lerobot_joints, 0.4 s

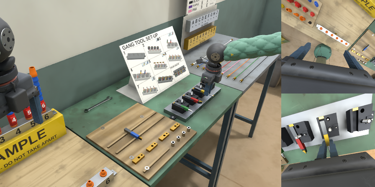R joints 52 109 -70 109 -85 68 19, 459 -805 919, 6 -2 -100, -30 -95 0, 11. L joints 107 28 -88 98 -74 98 -109, 743 6 1207, 0 0 -100, 0 -100 0, 110. Torso joints 642. Camera 350 268 1559, 33 -78 -53, -92 -40 0
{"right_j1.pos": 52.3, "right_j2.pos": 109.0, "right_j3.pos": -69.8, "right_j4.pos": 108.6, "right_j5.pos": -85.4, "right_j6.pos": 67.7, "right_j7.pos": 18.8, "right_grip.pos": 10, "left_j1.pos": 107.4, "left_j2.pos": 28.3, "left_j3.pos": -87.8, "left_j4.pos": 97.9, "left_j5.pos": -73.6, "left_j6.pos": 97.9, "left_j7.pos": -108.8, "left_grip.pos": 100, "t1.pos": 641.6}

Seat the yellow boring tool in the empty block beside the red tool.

{"right_j1.pos": 51.6, "right_j2.pos": 107.4, "right_j3.pos": -68.7, "right_j4.pos": 107.1, "right_j5.pos": -84.4, "right_j6.pos": 71.2, "right_j7.pos": 18.5, "right_grip.pos": 7, "left_j1.pos": 107.4, "left_j2.pos": 28.3, "left_j3.pos": -87.8, "left_j4.pos": 97.9, "left_j5.pos": -73.6, "left_j6.pos": 97.8, "left_j7.pos": -108.8, "left_grip.pos": 100, "t1.pos": 641.7}
